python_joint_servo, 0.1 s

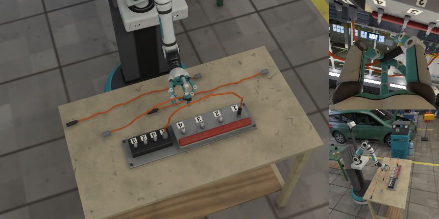R joints -9 32 135 12 -65 -52, 649 44 955, 97 -4 -22, 18 75 64, 13, tips 0 -14 133, 49 -16 151, 8 14 132, -7 12 132, -58 -19 154. Torso joints 654. Base. Camera 1724 -279 2618, -53 11 -84, 27 96 -4
arm.servo_j([-0.152, 0.562, 2.360, 0.204, -1.130, -0.900])
arm.gripper.move(0.013)
arm.move_thumb(0.000, -0.014, 0.133)
arm.move_index(0.049, -0.016, 0.151)
arm.move_middle(0.008, 0.014, 0.132)
arm.move_ring(-0.007, 0.012, 0.132)
arm.move_little(-0.058, -0.019, 0.154)
torso.move(0.654)
base.move(0.000, 0.000, 0.000)

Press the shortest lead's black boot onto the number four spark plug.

arm.servo_j([-0.114, 0.613, 2.313, 0.164, -1.194, -1.037])
arm.gripper.move(0.000)
arm.move_thumb(0.000, -0.005, 0.126)
arm.move_index(0.050, -0.016, 0.151)
arm.move_middle(0.005, 0.007, 0.127)
arm.move_ring(-0.002, 0.004, 0.126)
